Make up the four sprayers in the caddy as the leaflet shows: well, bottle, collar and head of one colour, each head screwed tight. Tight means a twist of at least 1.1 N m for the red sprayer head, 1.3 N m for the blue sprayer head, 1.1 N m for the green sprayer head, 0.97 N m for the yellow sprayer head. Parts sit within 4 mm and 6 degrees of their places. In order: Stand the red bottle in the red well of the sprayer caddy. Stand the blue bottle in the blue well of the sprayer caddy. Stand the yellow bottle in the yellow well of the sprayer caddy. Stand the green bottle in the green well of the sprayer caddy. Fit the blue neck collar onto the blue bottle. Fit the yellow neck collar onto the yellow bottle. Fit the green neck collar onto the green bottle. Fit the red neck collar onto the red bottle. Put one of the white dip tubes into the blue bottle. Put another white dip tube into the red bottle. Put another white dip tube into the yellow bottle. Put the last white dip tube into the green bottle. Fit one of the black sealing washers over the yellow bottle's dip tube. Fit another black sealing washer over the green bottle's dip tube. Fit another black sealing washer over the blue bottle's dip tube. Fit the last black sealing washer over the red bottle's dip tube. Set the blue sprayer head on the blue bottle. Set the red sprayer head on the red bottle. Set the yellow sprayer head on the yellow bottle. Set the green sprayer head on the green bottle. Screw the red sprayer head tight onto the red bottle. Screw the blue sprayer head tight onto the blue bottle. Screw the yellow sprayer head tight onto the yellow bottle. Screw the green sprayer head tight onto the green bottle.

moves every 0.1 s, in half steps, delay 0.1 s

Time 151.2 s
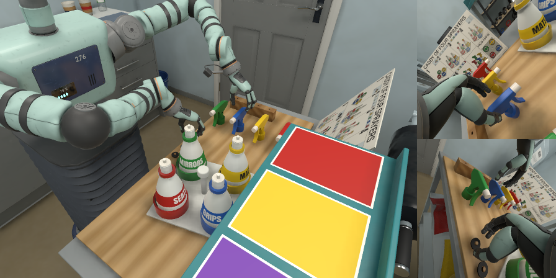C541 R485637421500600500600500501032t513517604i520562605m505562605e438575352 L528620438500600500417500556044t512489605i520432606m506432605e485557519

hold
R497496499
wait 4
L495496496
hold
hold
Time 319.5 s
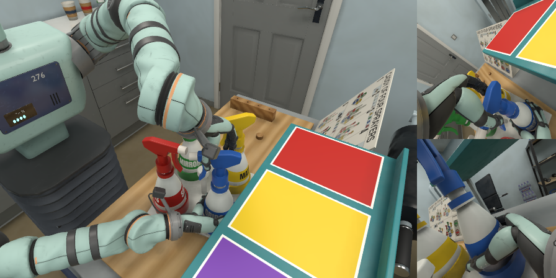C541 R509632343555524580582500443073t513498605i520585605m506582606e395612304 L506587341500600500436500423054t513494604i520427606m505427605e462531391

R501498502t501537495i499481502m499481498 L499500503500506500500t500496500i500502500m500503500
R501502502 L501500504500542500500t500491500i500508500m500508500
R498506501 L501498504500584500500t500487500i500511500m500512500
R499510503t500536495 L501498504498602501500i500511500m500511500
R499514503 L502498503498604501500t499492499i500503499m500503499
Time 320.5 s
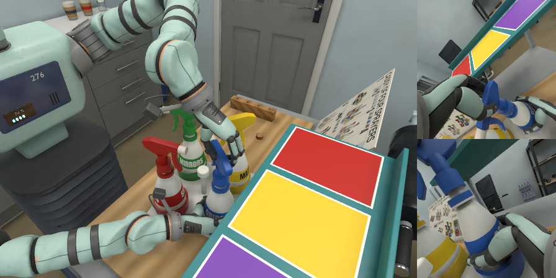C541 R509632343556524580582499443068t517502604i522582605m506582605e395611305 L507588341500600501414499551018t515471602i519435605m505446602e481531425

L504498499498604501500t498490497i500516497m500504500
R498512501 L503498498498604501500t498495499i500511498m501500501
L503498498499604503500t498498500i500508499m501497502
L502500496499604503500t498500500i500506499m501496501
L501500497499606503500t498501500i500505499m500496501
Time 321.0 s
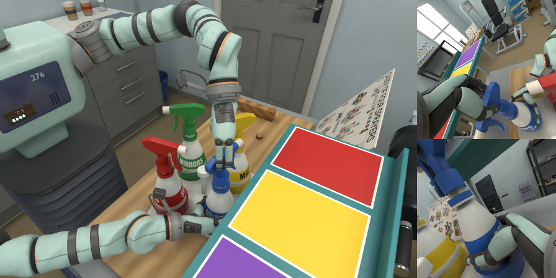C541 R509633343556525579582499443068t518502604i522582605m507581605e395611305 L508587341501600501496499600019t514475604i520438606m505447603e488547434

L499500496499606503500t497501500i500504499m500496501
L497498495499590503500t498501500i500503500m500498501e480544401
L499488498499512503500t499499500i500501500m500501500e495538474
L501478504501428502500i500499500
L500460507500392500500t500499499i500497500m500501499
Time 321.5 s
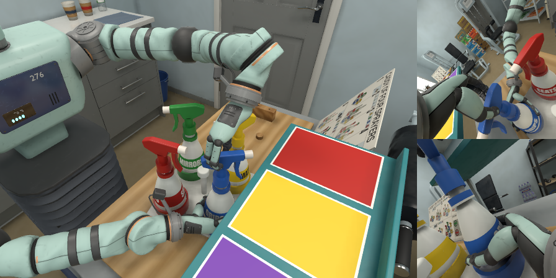C541 R509633343556524580582499443068t518501604i522582605m507581605e395611305 L508586340500600501544499590024t514478604i520440605m505444604e487559420

L499454506498386501500t500503500i500496500m500497500
L499470503498386501500t500510501i500492500m500490501
L498488501500386500500t499516501i500487500m500484501
L498496501500384500500t499516501i500488500m500484501
L498498501499384498500t499511500i500493500
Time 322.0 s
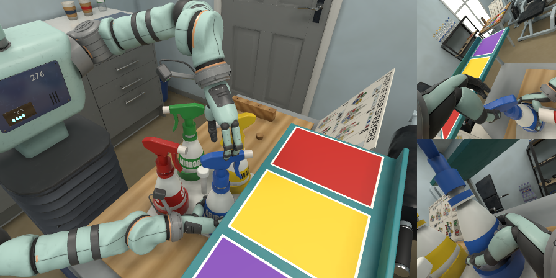C541 R509633343555524579582499443068t518502604i522582605m507581605e395611305 L507579342499600501441499581044t514488605i520428606m505433605e488545434

L498498501499384498500i500499500
L497498499500384500500
L497498499502384499500
L497498499504384499500e429458386
L497496499504384499500
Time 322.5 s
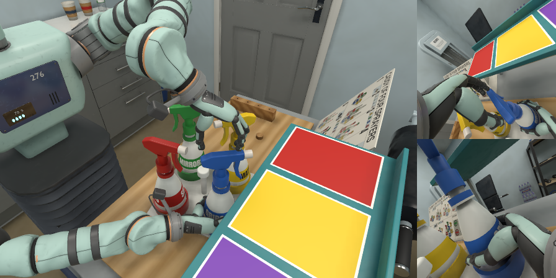C541 R509633343555524580582499443068t518502604i522582605m507581605e396611305 L507579342499600499401499483057t513495605i520425606m505426605e478530416

L497496499503390498500
L496512498502434499500
L496528498500478500500
L499536503
L499536503
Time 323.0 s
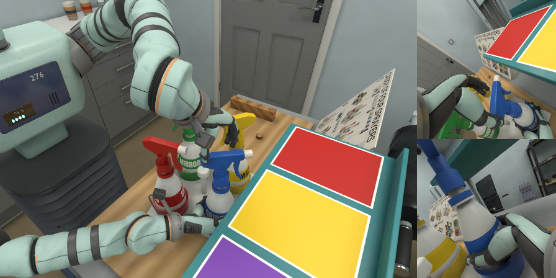C541 R509633343555524580582499443068t518502604i522582605m507581605e396611305 L506583341500600500431500427057t513495605i520425606m505426605e465531395

L501522502
hold
hold
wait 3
L503500501
hold
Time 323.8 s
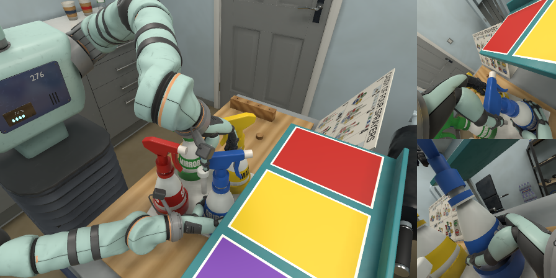C541 R509633343555524580582499443068t518502604i522582605m507581605e395611305 L506587341500600500431500428057t513495605i520425606m505426605e466533394

hold
hold
L504500502500550500500t500495500i500504500m500506500
L504500502500598500500t500489500i500510500m500511500
L502498503500614500500t500489500i500511500m500512500
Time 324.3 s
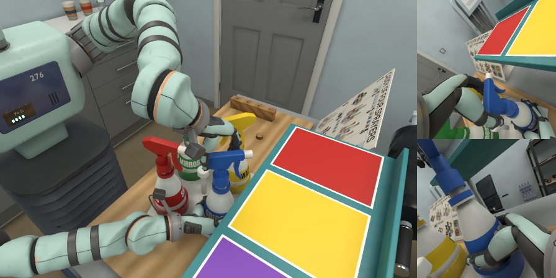C541 R509633343555524580582499443068t518502604i522582605m507581605e396611305 L507588341500600500415500448054t513494605i520426606m505428605e469531398

L504498502498616501500t499489500i501511500m500507500
L503500501498616501500t499491500i500511500m500505500
L502500499498616501500t499497499i500501499m500502499
L502500499499616503500t500485497i499507499m500508498
L502500499499616503500t502474492i499514498m500512495
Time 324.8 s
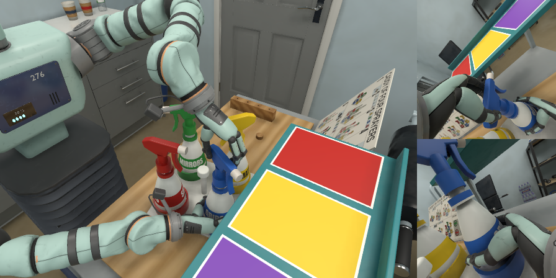C541 R509633343556524579582499443068t518502604i522582605m507581605e395611305 L508588341500600501415500553039t514486605i519430606m505439605e484538426

L503500498498616501500t502472491i500517498m499513495
L503500498498616501500t501475491i499522496m499513496
L504500495499616503500t499482494i499521495m500510498
L503500493499616503500t497487496i500514497m500506499
L498500494501616504500t496491498i501508499m500502501
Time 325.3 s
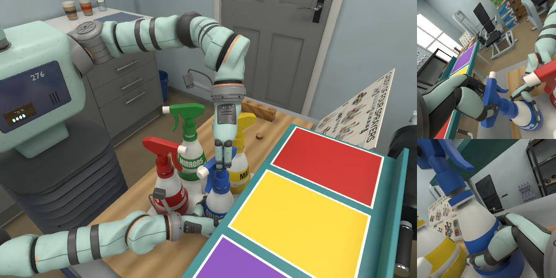C541 R509633343556525579582499443068t518502604i522582605m507581605e395611305 L509588341502600501509499600016t517474603i519439605m505452602e489554433

L497498495501600504500t496495499i501504500m500501501
L498488497499520503500t499498500i500502500m501500500e491512472
L498476501501432502500t501499499i499500499m500500499e513496559
L499458506500392500500t501500499i499498500m500499499
L497452507498386501500t501501499i499496500m500498499
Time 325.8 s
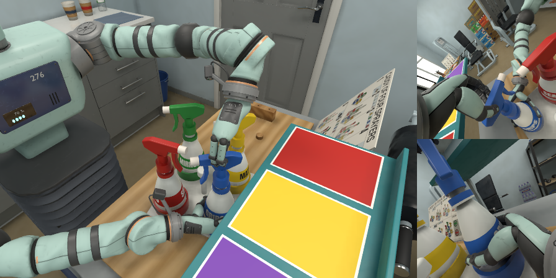C541 R509633343556524579582499443068t518502604i522582605m507581605e395611305 L509585341501600501524499597017t517475603i519440605m505451603e489558425

L497470502498386501500t500504500i500496500m500496500
L498492501500386500500t498511501i500491500m500485502
L498498501500384500500t497516502i501486501m500479503
L498498501500384500500t497516501i501486500m500480502
L498498501500384500500t497512500i501492500
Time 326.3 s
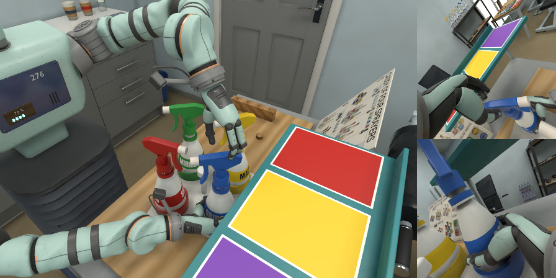C541 R509633343556524579582499443068t518502604i522582605m507581605e395611305 L508579341499600500424499565043t515487604i519427606m505435605e486541432

L498498501502384499500t498506500i501499500m500494500
L497498499503384498500t499503500i500503500
L497498499503384498500i500503500
L497496499503384498500
L497498499503392498500
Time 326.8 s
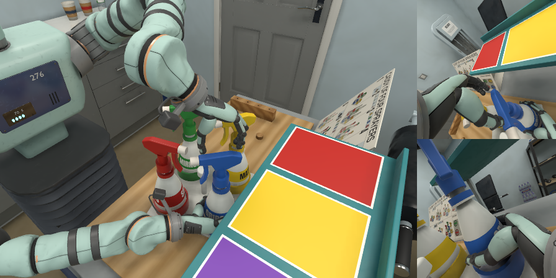C541 R509633343556524580582499443068t518502604i522582605m507581605e396611305 L507580342499600499408499461058t513496604i520425605m505426605e474529410

L496512498502434499500
L496528498502478499500
L499536503
L501536504500508500500t500497500i500503500m500503500
L502524503501548502500t500491500i500509500m500508500
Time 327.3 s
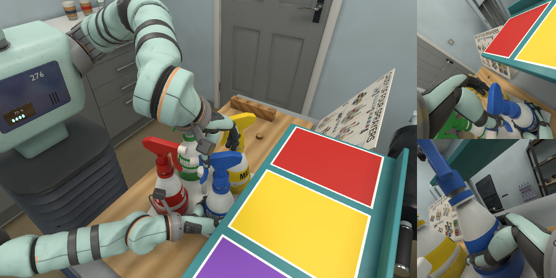C541 R509633343556524579582499443068t518502604i522582605m507581605e395611305 L507586341501600500430500428058t513496604i520425605m505426605e466532394

L502508503501594502500t500488500i500512500m500512500
L502500503498612501500t499488500i500512500m500512500
L504498502498616501500t499495500i500503500m500501500
L504498499499616503500t500483497i500509499m500505498
L503500498499616503500t501472492i499515497m500509496
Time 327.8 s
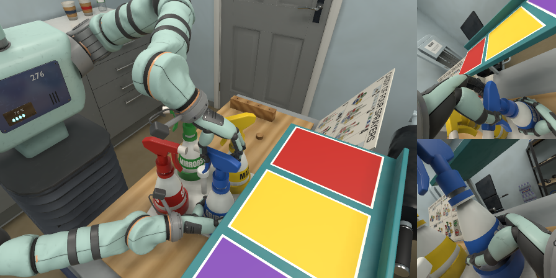C541 R509633343556525579582499443068t518502604i522582605m507581605e395611305 L507588342500600501401500512041t514488605i519431606m505437605e480533416

L502500499498616501500t502469491i499519497m500513496e534552580
L503500501498616501500t501475491i499522496m499511497
L504498499498616501500t499482494i499523495m499509498
L506498498499614503500t498487496i500517497m500506499
L505500497499614503500t497491498i500513498m500503501
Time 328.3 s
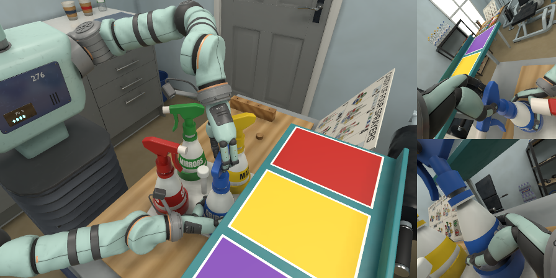C541 R509633343556524579582499443068t518502604i522582605m507581605e395612305 L508588341501600501466499594016t516473602i519439605m504450601e488548435

L504500495499616503500t496495499i500509499m501499502
L501502494499618503500t496498500i500507499m500497502
L499502496499610503500t495500500i500505499m500496501
L498502497499568503500t495501500i500504499m500496501e473512412
L496504498501524502500t496502500i500503499m500496501
